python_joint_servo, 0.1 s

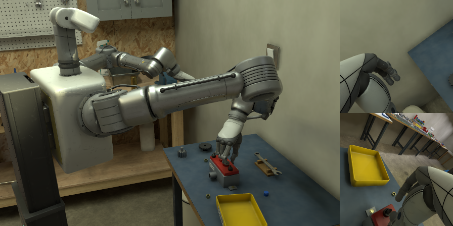R joints 95 59 -113 92 -57 95 22, 482 -276 95, -7 -2 -100, -95 -29 7, 11, tips 16 31 122, 18 70 123, 7 47 80, -11 43 71. L joints 73 61 -67 130 55 -74 70, 605 127 182, 0 0 -100, -95 31 0, 67, tips 12 -9 134, 26 -92 136, 6 -93 136, -11 -44 71. Torso joints 707. Base. Camera -232 -1016 692, 50 78 -37, 83 -55 -4
right.servo_j([1.657, 1.022, -1.980, 1.605, -0.990, 1.655, 0.383])
right.gripper.move(0.011)
right.move_thumb(0.016, 0.031, 0.122)
right.move_index(0.018, 0.070, 0.123)
right.move_middle(0.007, 0.047, 0.080)
right.move_ring(-0.011, 0.043, 0.071)
left.servo_j([1.266, 1.073, -1.170, 2.260, 0.954, -1.294, 1.217])
left.gripper.move(0.067)
left.move_thumb(0.012, -0.009, 0.134)
left.move_index(0.026, -0.092, 0.136)
left.move_middle(0.006, -0.093, 0.136)
left.move_ring(-0.011, -0.044, 0.071)
torso.move(0.707)
base.move(0.000, 0.000, 0.000)

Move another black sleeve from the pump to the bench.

right.servo_j([1.623, 1.006, -1.982, 1.588, -1.006, 1.629, 0.373])
right.move_thumb(0.017, 0.031, 0.122)
right.move_index(0.018, 0.069, 0.123)
